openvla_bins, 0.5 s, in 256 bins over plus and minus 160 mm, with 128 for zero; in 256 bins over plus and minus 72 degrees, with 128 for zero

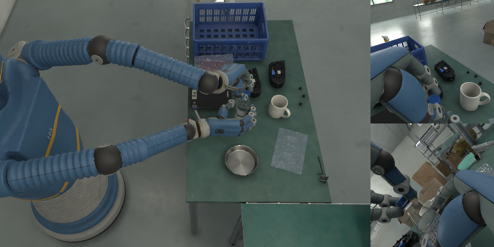R 275 -84 1514, 55 -62 56, 83 46 -32, 52, tips 29 36 197, 37 115 200, 8 114 199, -22 112 193. L 270 -140 1430, 45 49 75, -28 87 -40, 19, tips 33 -49 198, 43 -98 200, 10 -91 197, -19 -69 90. Camera 2124, -4 -51 -86

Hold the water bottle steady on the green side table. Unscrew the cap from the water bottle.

128 128 128 128 128 128 63 127 128 128 128 128 128 128 128 128 128 128 128 128 128 128 128 128 128 56 126 143 130 129 116 129 128 116 130 129 130 134
